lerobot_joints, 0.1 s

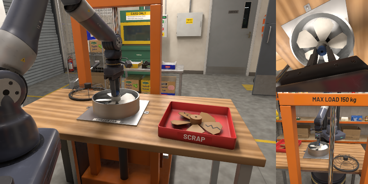R joints 44 39 88 0 53 -103, 389 -317 94, 0 0 -100, -86 51 0, 30. Torso joints 544. Base. Camera -437 -262 373, 93 -18 -33, -20 -98 -2
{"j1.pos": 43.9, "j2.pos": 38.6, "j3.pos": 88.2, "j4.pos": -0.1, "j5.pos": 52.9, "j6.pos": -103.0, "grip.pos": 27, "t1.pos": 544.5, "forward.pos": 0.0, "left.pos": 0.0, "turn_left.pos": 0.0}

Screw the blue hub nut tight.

{"j1.pos": 43.8, "j2.pos": 38.6, "j3.pos": 88.2, "j4.pos": -0.2, "j5.pos": 52.7, "j6.pos": -86.6, "grip.pos": 1, "t1.pos": 544.6, "forward.pos": 0.0, "left.pos": -0.1, "turn_left.pos": 0.0}
